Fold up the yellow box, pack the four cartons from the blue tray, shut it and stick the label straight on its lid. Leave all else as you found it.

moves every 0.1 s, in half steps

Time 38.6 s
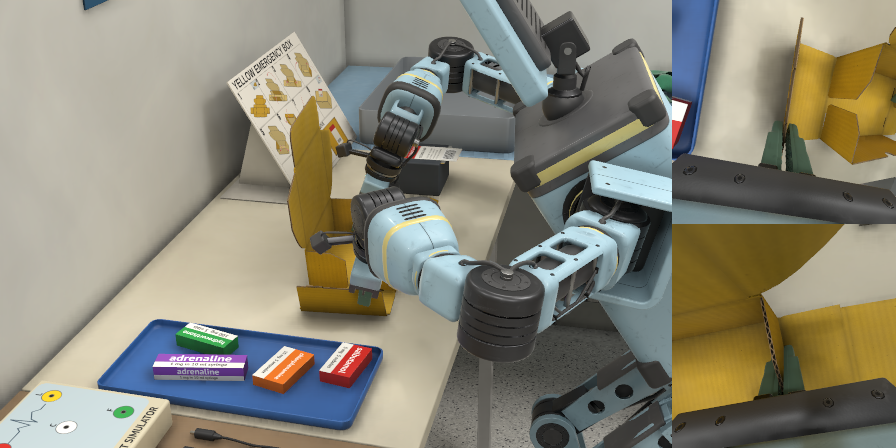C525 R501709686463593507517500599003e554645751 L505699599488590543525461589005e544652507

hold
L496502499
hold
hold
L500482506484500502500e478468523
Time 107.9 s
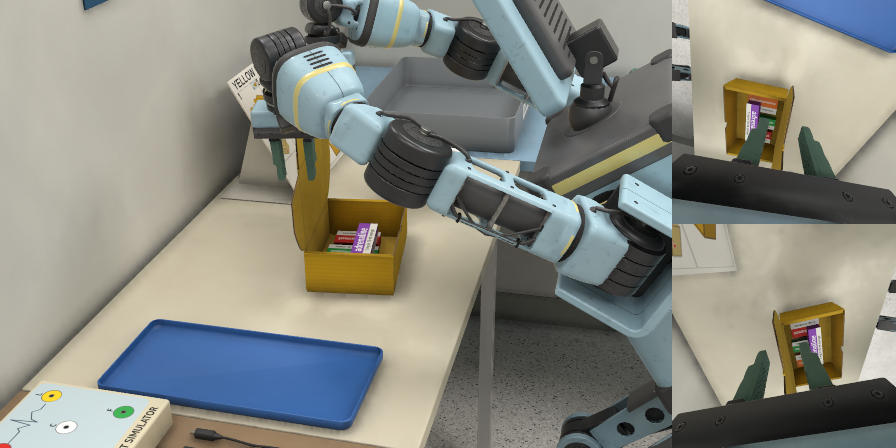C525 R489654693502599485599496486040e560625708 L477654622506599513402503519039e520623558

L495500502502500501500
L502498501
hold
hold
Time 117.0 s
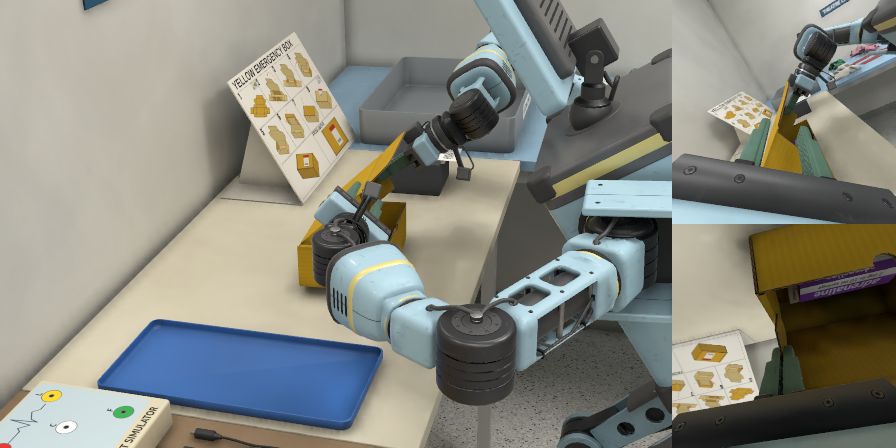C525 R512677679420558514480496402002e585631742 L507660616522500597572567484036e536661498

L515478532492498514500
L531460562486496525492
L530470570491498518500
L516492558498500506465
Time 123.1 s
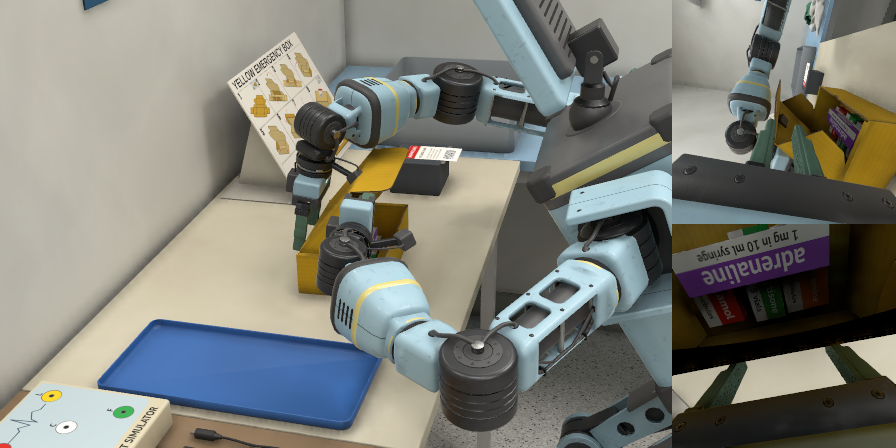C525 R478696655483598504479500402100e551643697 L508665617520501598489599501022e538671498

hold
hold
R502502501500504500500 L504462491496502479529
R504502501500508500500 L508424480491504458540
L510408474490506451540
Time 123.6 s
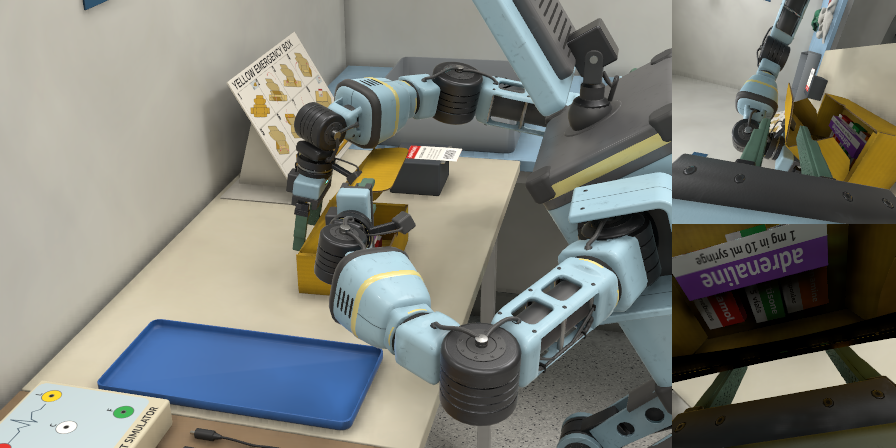C525 R478696655483598504477500403100e551643697 L508659615521501598500600499035e538667497

R502498501500502500500 L509418478491506453538e506458491
R500500500 L505450498493504463500
L504486523494502476500
L508502555496500488500
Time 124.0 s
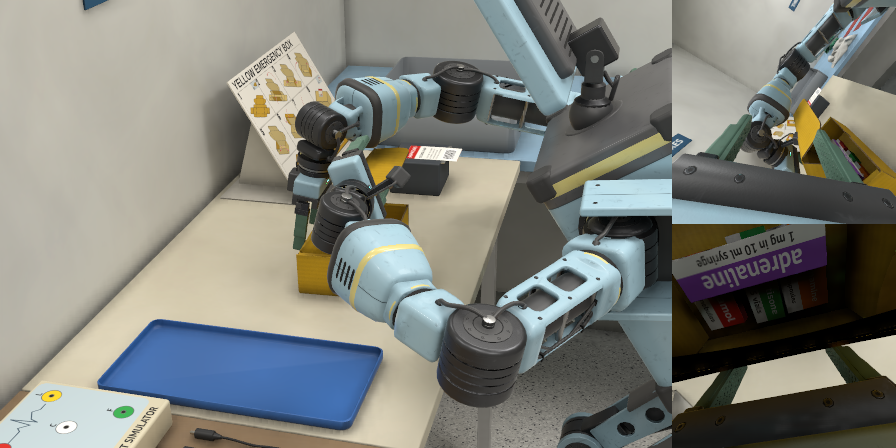C525 R478696655483598504475500403100e551643697 L510646614524500597532594492080e537661498

L516502578
L523502589
L521502582
L513512553501500498500
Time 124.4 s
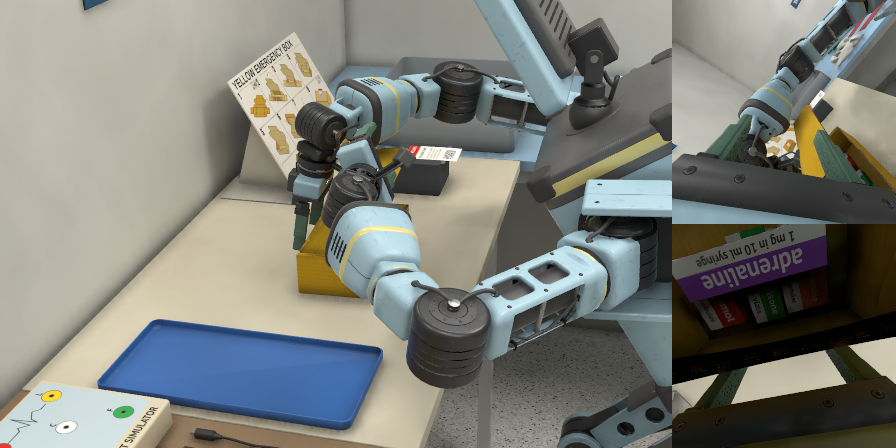C525 R478696655483598504475500403100e551643697 L514646632524500597533594492080e528661508

L506530524500500496500
L500552506497500490500
L493566501495500485500
L483562504495498481500
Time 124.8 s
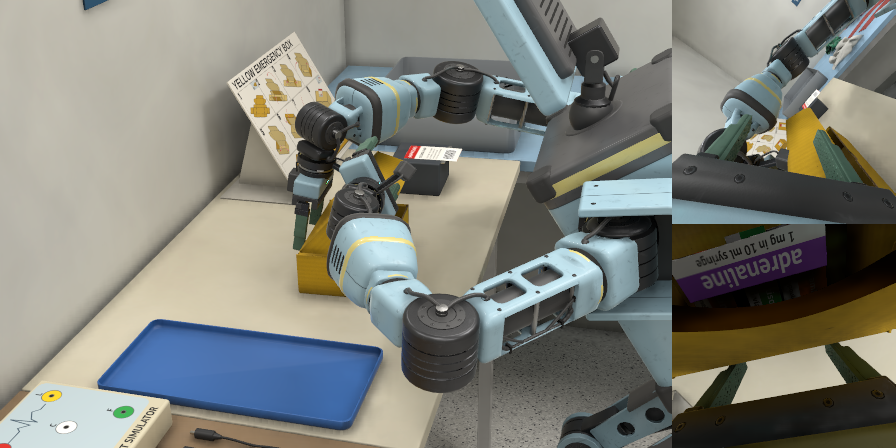C525 R478696655483598504475500403100e551643697 L514654635525500597538592490080e527665510

L476552506496498479500
L478552506496500479497e494514509
L481554505496500479485e497518507
L486546503495500481500
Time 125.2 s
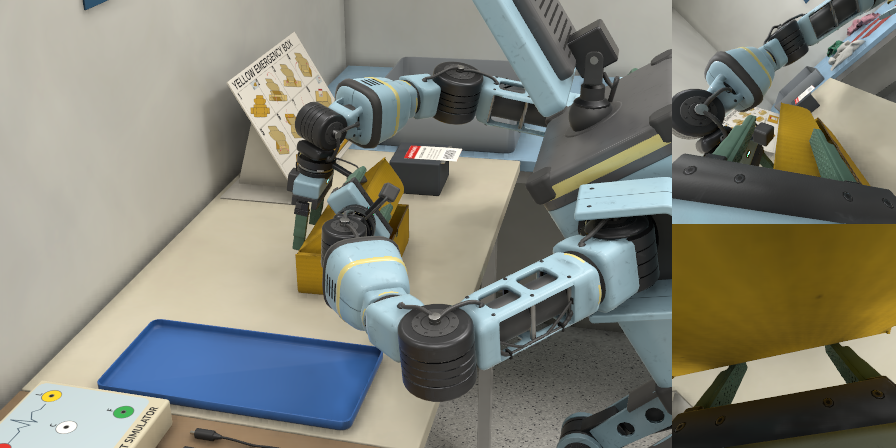C525 R478696655483598504475500403100e551643697 L510667636524500597555583487065e526670512

L490538503496500483488
L495534502496500483500
L497530501495500485493
L500528500494500483500
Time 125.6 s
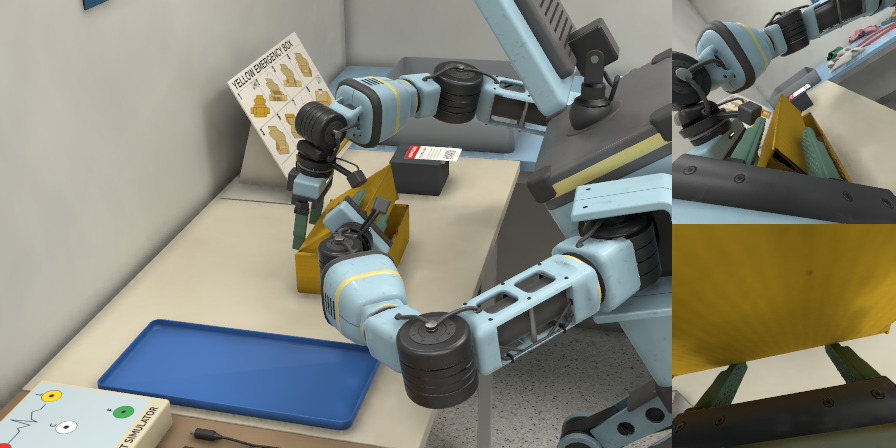C525 R478696655483598504475500403100e551643697 L509675636525500597565574484046e526672512

L503526499496500479500
L503522499497498481500
L503516499496498488494
L505514498
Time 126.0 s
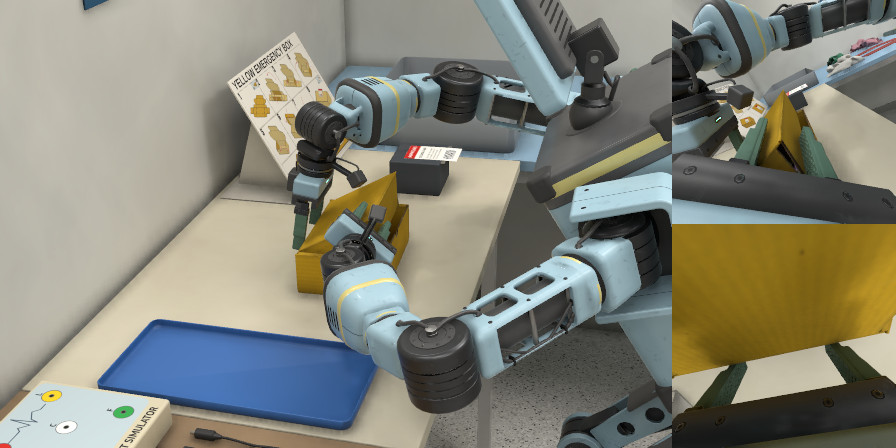C525 R478696655483598504475500403100e551643697 L510679636524500597574565482042e527674512

L507514499500500500495
L508512497500500500500
L508508497
L505506498
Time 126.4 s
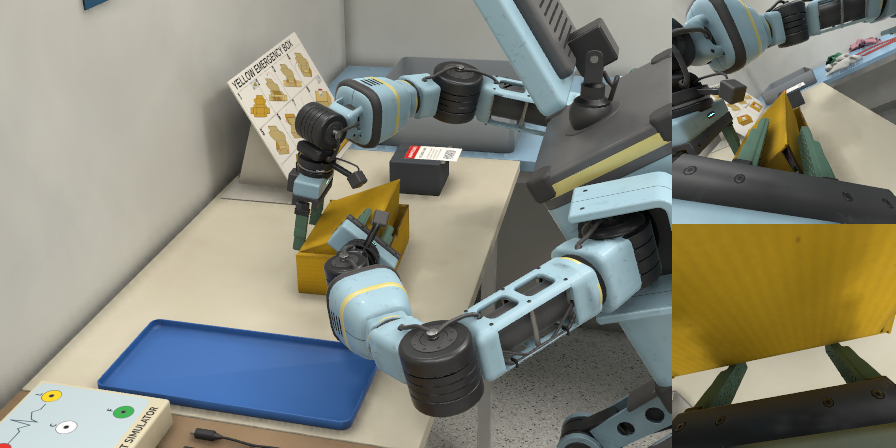C525 R478696655483598504475500403100e551643697 L512682635524500597574564481039e528675511

hold
hold
L500500500
L500500500498500499512
L507506503484500491500
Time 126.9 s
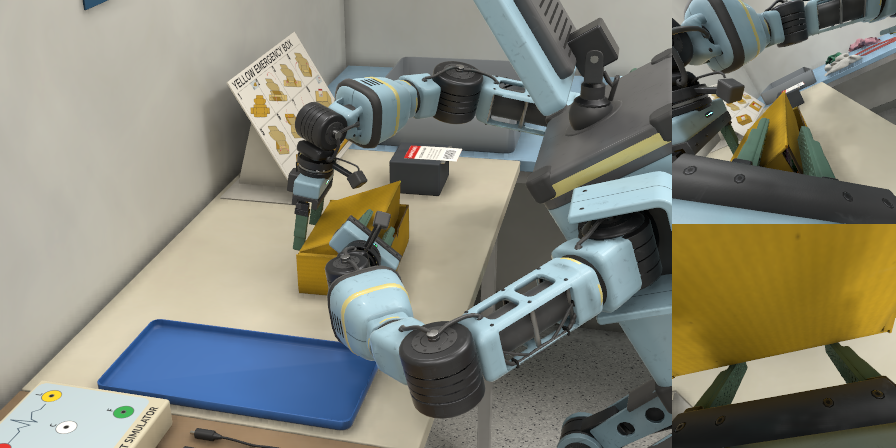C525 R478696655483598504475500403100e551643697 L512682635524501597574564481038e528675511

R499492502501500503500 L515512506470498484522
R495450513503500510500 L516516502462496481500
R491408529504496517494 L518522498461496478500
R508412561511484522500 L516528498461494480500
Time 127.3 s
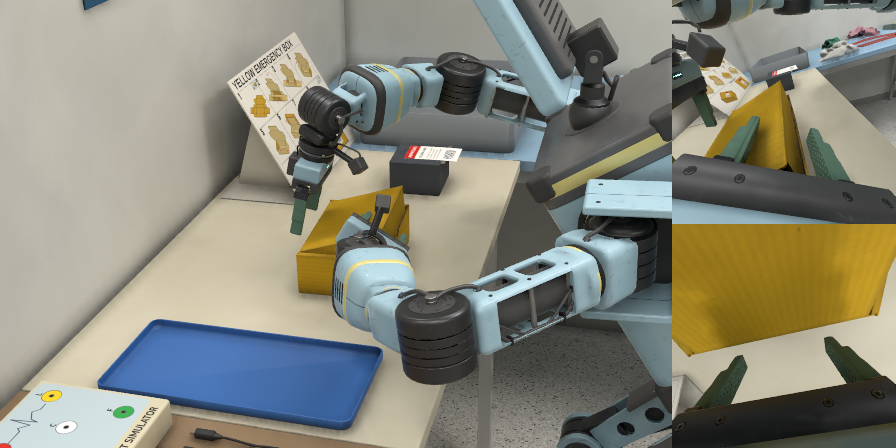C525 R477686658477597506476500403095e553637700 L515685635523521595583547469061e526661511

R528444591517470522493 L511530500460494482500
R539466608521462523500 L506530502465494486500
R545474608523460524494 L503530503471494491500
R551480604521458523500 L500524500480496496500
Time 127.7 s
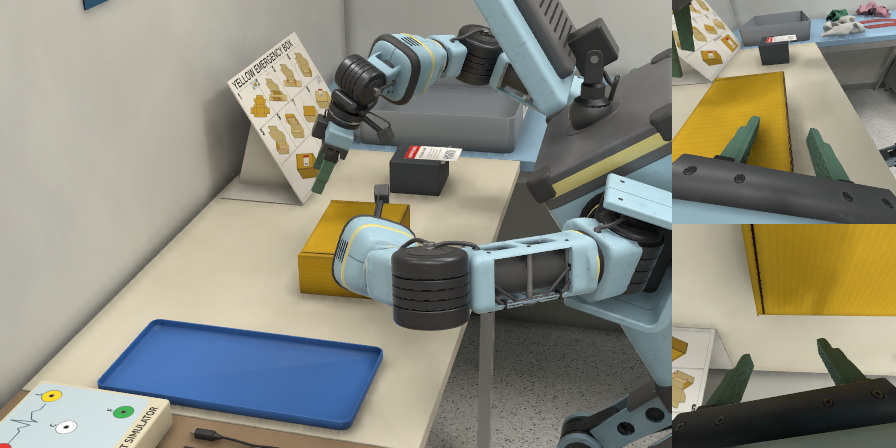C525 R485676679457590511501513401082e566631724 L517692635522542588589529464061e524646516

R559484601521458523493 L498516499487500501500
R569492592523458524500e610514606 L500512500
R578500585523460524494e621520596 L500506500496500500495
R586508575522460522500e631532587 L500476500491504505500
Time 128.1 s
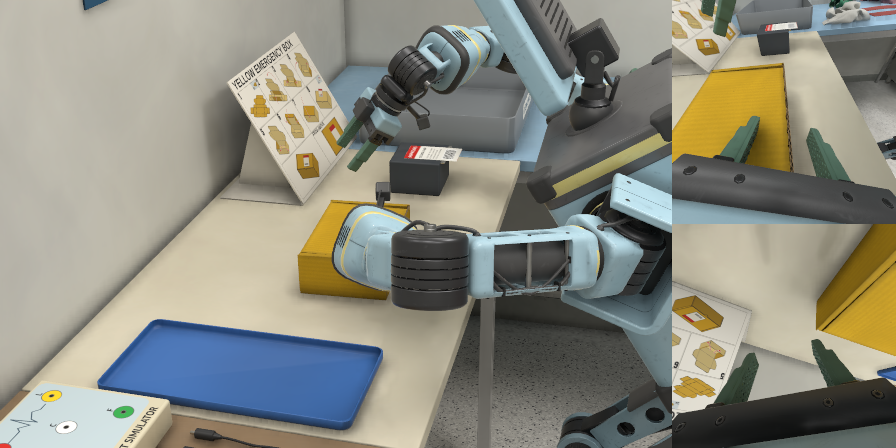C525 R500674700439578509527532409069e590634747 L517692635520547586588529463058e524642518

R591510569520460521494 L497444497486508514492
R594512567520460521500 L478436485476512523500e520422514
R596512568521462523494 L458454466465512529493e519438512
R594512566521462523500 L446468457461512532500e514454514
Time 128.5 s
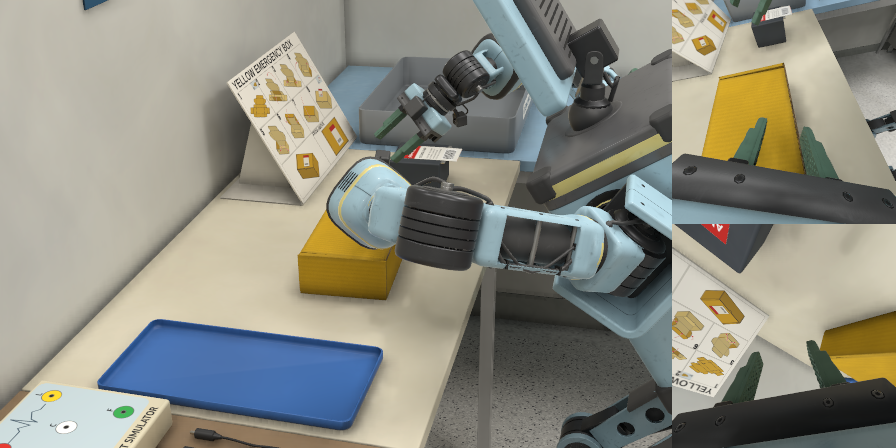C525 R520676715425566500545551427057e622647761 L512682631518564575580535451043e528628520

R591512562520462521494 L444474456462512530494e509466516
R585512557518464520500 L449482460465510527500e502480516
R577510554518468520500 L454488464468510526500e499488514
R572508550517470517494e620548459 L456492465471510525493e496492516
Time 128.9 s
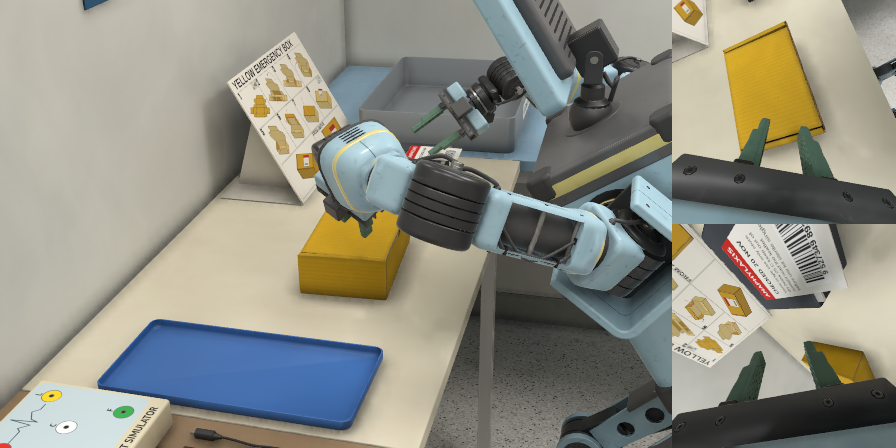C525 R539679727417554487552568448051e656663758 L501677623507584554568536436037e529623523

R570508547516472515500e602538455 L459494468471508523500e494496515
R568508546516472515500e585538454 L461494469472508521500e494498515
R567508548517472516493e570552453 L468494477479506515500e496500511
R572510550517470517500e559560450 L485496490
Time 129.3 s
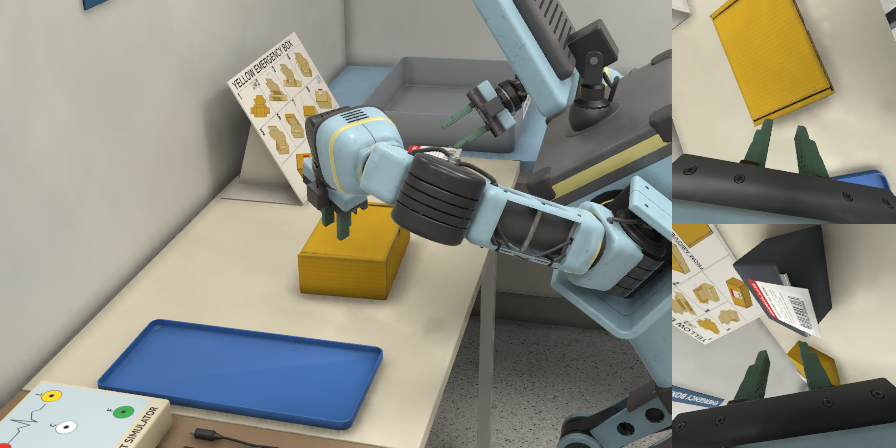C525 R554681737415547476553578468038e676672748 L492676616496593537559532426030e527622526

R568514544517468517500e544560455
R537536526514474514500e525524475
R503554508509482510500e506496496
R491540501505492504500e499490504
